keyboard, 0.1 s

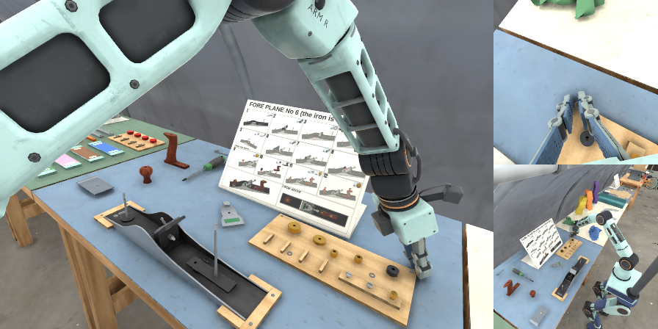R 372 395 416, 50 87 5, 7 1 -100, 12. Base. Camera 423, 2 41 91, 100 -4 0

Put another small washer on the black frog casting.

> x3
